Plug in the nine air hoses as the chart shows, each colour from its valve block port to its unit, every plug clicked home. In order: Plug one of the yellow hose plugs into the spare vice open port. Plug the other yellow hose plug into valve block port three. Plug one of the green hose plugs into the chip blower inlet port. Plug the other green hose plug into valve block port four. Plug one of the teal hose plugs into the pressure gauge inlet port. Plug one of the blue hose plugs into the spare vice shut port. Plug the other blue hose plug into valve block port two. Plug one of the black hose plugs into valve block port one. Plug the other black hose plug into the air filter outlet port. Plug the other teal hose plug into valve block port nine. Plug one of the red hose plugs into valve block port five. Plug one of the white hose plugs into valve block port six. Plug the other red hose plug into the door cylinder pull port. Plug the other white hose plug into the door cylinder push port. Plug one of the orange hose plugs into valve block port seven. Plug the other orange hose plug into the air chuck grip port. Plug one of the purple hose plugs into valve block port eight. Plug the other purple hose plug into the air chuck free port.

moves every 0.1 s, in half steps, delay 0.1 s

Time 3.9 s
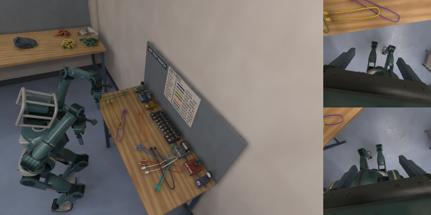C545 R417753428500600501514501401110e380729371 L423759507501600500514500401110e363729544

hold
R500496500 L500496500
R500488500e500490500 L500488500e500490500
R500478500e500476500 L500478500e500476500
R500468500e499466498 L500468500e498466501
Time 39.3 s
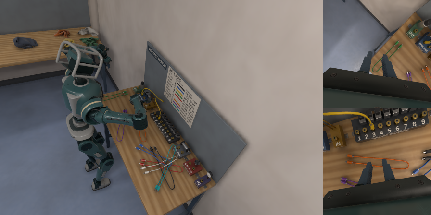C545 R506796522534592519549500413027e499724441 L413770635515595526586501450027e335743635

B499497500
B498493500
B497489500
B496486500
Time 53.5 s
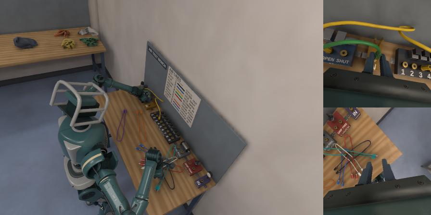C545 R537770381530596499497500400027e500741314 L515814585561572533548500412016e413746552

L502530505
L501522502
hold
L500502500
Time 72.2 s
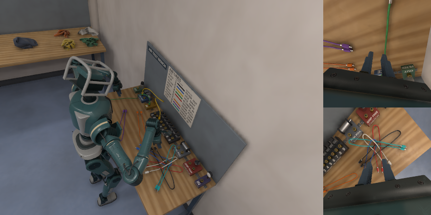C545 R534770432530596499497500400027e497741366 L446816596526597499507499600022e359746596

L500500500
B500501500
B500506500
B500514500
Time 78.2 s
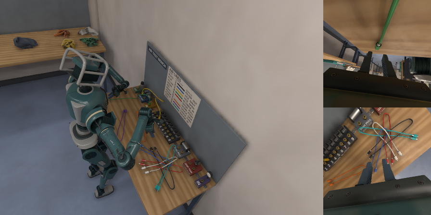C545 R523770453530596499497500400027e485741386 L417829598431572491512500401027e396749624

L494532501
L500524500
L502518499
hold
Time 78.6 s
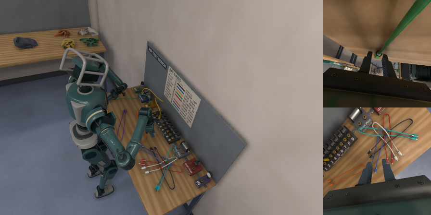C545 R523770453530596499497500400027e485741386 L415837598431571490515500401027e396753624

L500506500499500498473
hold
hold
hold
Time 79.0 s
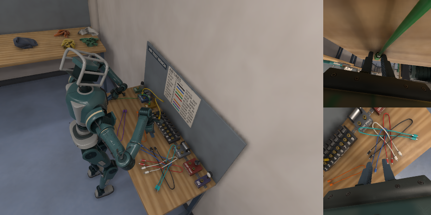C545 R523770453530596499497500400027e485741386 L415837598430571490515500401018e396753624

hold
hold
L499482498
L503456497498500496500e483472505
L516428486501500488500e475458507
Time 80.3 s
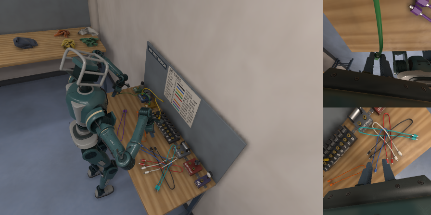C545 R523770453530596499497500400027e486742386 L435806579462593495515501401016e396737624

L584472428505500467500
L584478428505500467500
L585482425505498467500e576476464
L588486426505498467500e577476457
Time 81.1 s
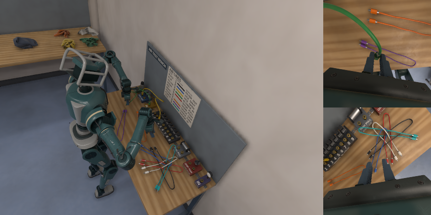C545 R523770453530596499497500400027e485741386 L472796547510599503517501401016e428727609

L600504438507498466500
L602506444504498465500
L606508453504500465500
L612512466507500466500
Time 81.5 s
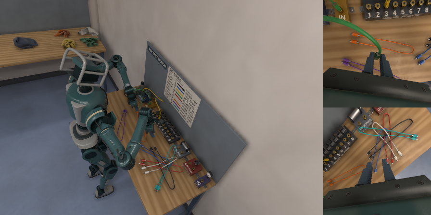C545 R523770453530596499497500400027e486741386 L493796533534594507518500402016e442728595

L614516476507500466500
L615520488506500464500
L615524502506500464500
L612530516506500469500
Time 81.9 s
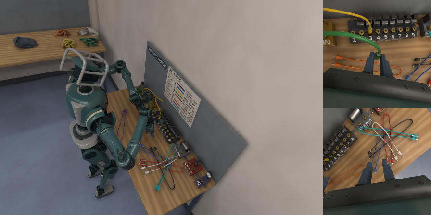C545 R523770453530596499497500400027e485741386 L517799527556582511519500402016e451732584

L604532526505500476500
L581532530502500486500
L554528528
L529516520
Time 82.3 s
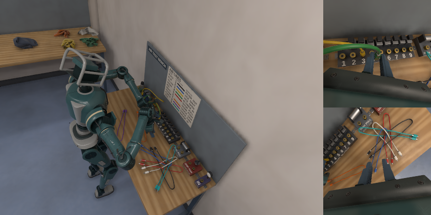C545 R523770453530596499497500400027e485741386 L538806530569572512519499402016e455741577

hold
L502502504502500499500
hold
hold
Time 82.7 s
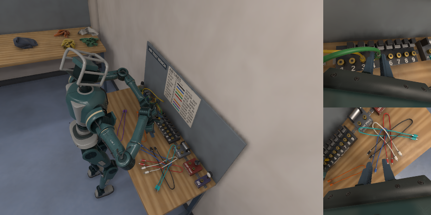C545 R523770453530596499497500400027e485741386 L542808533569571513519499402016e455743576

L505514507
L512528512
L512538512
L509540509
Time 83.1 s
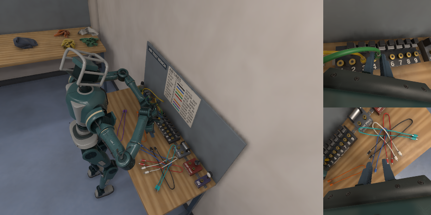C545 R523770453530596499497500400027e485741386 L543811534569571513519500402016e455745576

L504536505
L503526501
L500514500
hold
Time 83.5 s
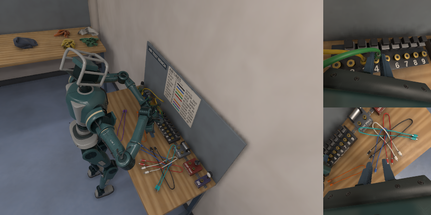C545 R523770453530596499497500400027e485741386 L545818535569571513519500402016e455750575

hold
L499506498
L498514496
L498516496
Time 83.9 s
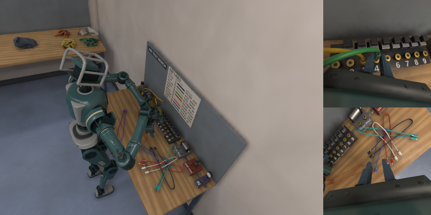C545 R523770453530596499497500400027e485741386 L545819535569571513519500402016e456750574

L499514498
L500512500
L500514500
hold
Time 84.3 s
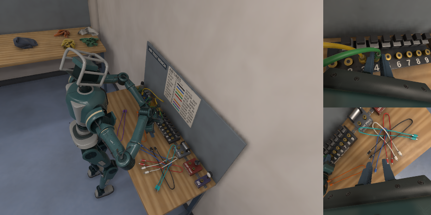C545 R522770453530596499497500400027e485741386 L544822535570571513519500402016e456752574

hold
hold
L500516500
L503526501
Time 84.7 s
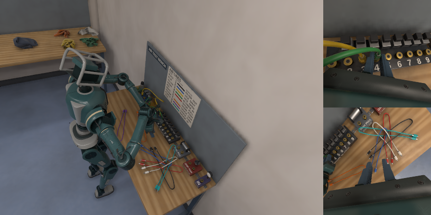C545 R522770453530596499497500400027e485741386 L544822535570570513519500402016e456753573

L503534501
L503538501
L501532502
L500530500
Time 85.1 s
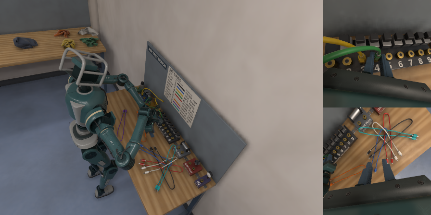C545 R522770453530595499497500400027e485741386 L545824535571569514519500402016e456754573

L500518500
L498506501
L498500501
L498498501
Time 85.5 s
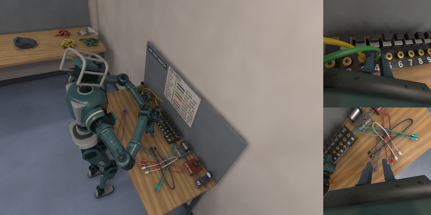C545 R523770453529596499497500400027e485742386 L545824535570570513519500402016e456754573

L498506501
L498512501
L498510501
L498506501
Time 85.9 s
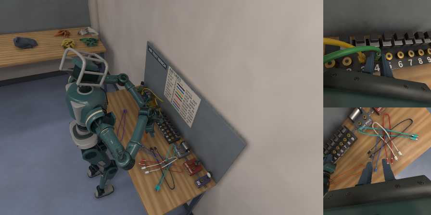C545 R522770453530595499497500400027e485741386 L545824535570570513519500402016e456754573

L498504501
hold
hold
L498504501501500502511
hold
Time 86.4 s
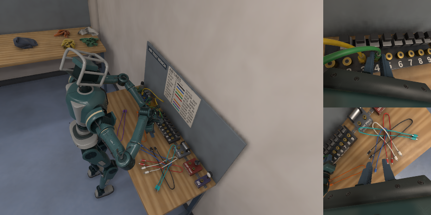C545 R523770453530596499497500400027e485741386 L545824535570570513519500402016e456754573

hold
hold
L492490497
L475472493
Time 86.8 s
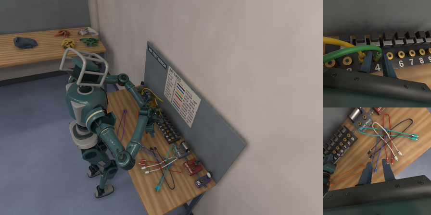C545 R523770453530596499497500400027e485741386 L544825535569571513519500402027e456754573

L454452490
L436434485499500503500
L425428479498498510500
L419430475495498522500
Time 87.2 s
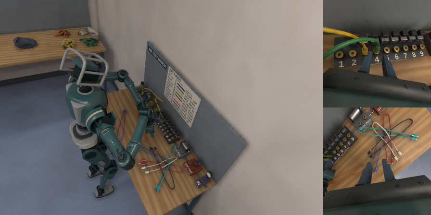C545 R523770453530596499497500400027e485741386 L535815532569571513518500402027e454746579

L414436473493500534500
L408438471493500538500
L415446472495500537500
L433462477497500532500
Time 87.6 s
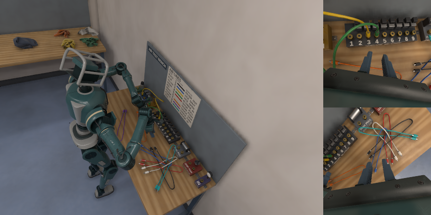C545 R523770453529596499497500400027e485741386 L517801526553584510519499402027e451733583

L456476485496500521500
hold
L497498499499500503500
hold
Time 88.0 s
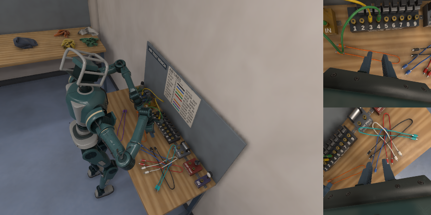C545 R523770453530596499497500400027e485741386 L507795523539592507519500402027e450729584

hold
hold
hold
B500498500
B500495500
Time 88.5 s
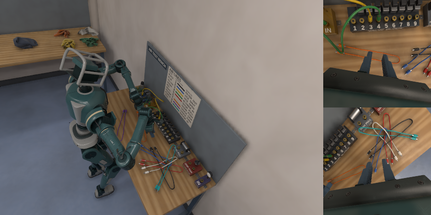C545 R523770453530596499497500400027e485741386 L507795523539592507519500402027e450729584

B500491500
B500488500
B499484500
B499481500
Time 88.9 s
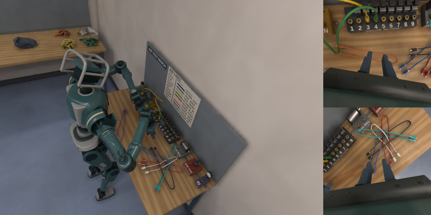C545 R525770449530596499497500400027e487741383 L509795520539592507519500402027e452729581

L499500498 B499478500
B500475500
B500473499
B499470499
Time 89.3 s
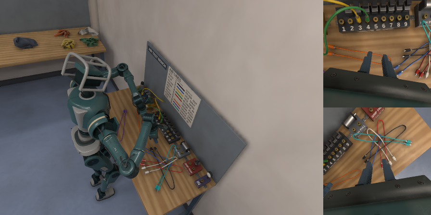C545 R530770440530596499497500400027e492741375 L514795511539592507519500402027e456729572

B499468500
B499466500
B499464500
B499463500
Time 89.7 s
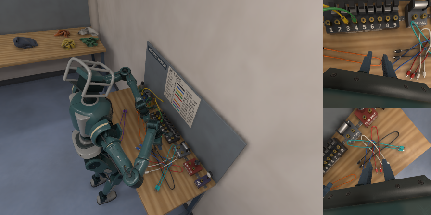C545 R536770428530596499497500400027e498741363 L521795498539592507519500402027e463729560

B499462500
B499462499
B499461499
B499461500
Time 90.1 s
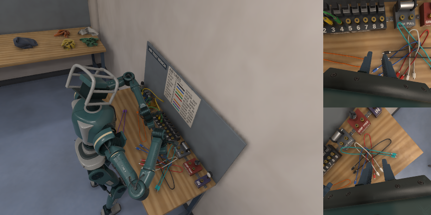C545 R544770413530596499497500400027e506741348 L529795483539592507519500402027e471729546

B499461500
B499462500
B499464500
B499464500
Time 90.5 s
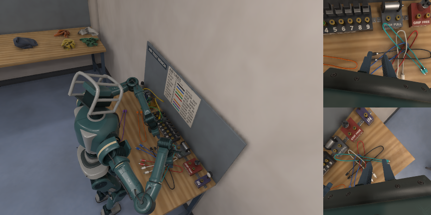C545 R553770398529596499497500400027e514741333 L537795469539592507519500402027e479729531

B499466499
B499468499
B499470500
B499472500
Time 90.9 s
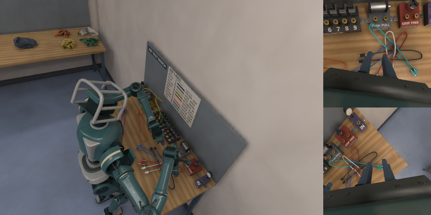C545 R560770385529596499497500400027e521741320 L544795456539592507519500402027e487729518

B500475500
B500478500
B499481500
B499484500
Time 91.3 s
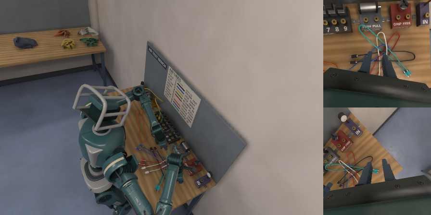C545 R565770376529596499497500400027e527741311 L549795447539592507519500402027e492729508

B500488500
B500491500
B500495500
hold
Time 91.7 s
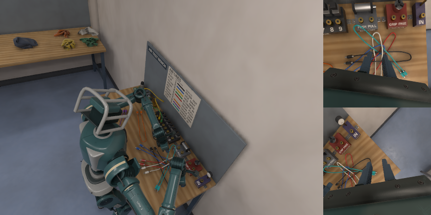C545 R567770372529596499497500400027e529741306 L551795442539592507519500402027e495729503

hold
hold
hold
R500502500 L497500503
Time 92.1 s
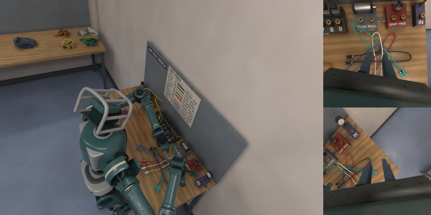C545 R567770372530596499497500400027e530741305 L551795442539592507519500402027e495729503

R493510510495492509500 L484498518500494500500
R487520521490484517500 L467494539498488501500
R483534536486476524500 L451488561499482503500
R478548545483470530500 L439486575499480503500
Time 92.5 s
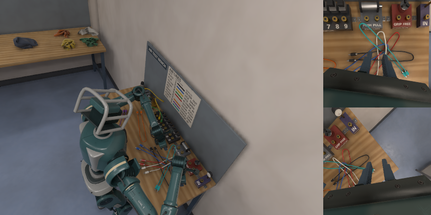C545 R565773375521598496505495400027e532739307 L546794448538592509524499403027e493728507

R478556549481466532500 L434482578499480503500
R477562552481466532500 L431480581499478503500
R477564552481466532500 L433480580499480503500
R479566551481466532500e558478586 L433478580500480504500
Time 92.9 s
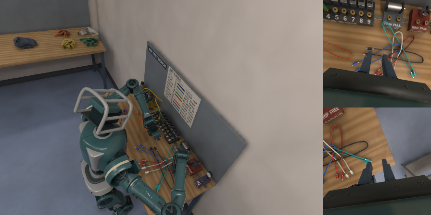C545 R561786386500599485532485406027e543731319 L532790465535593514539498408027e480725521

R478568549481468532500e555486594 L433476580500482504500
R477570547482466534500e552500602 L433476580499482503500
R478568545482466534500 L432478578499482503500
R480566539481466532500 L432476578500482504500
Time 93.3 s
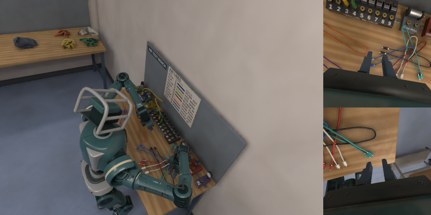C545 R556800396481593468558484420027e556728340 L518785482532593517551498414027e462723534

R480562533481466532500 L433476580500482504500
R478558529483468531500 L433476580499482503500
R479552522483468531500 L432476578499482503500e384514521
R480546513483468530500 L433476580499482503500e386518509
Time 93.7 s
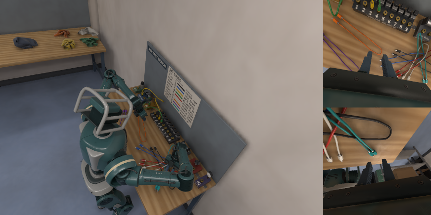C545 R552813403470581450579492439027e562736361 L503780499528594520562498422027e439725542

R482538504486474524500 L433476580499482503500e389526501
R485528500491484515500 L434476578500480504500
R490514498 L434478578500480504500
L433480580499480503500
